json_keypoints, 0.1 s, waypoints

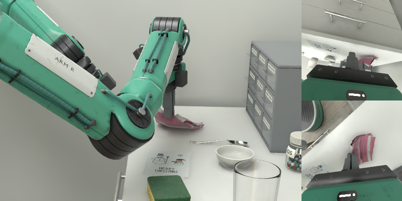R 672 -220 54, 8 2 -100, 95 31 8, 3. L 538 -195 57, 48 -43 -76, 67 74 0, 0. Camera -222 -1051 440, 68 68 -28, 71 -70 2
{"right": {"points": [662.4, -221.8, 173.6, 661.0, -223.6, 53.1, 682.4, -216.5, 54.8]}, "left": {"points": [480.0, -143.4, 148.3, 544.7, -187.9, 57.0, 531.3, -202.8, 57.0]}}

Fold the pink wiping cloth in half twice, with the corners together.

{"right": {"points": [662.8, -222.0, 176.7, 662.7, -223.2, 56.3, 681.6, -216.9, 57.9]}, "left": {"points": [480.5, -144.0, 148.0, 545.3, -188.4, 56.7, 531.7, -203.6, 56.7]}}
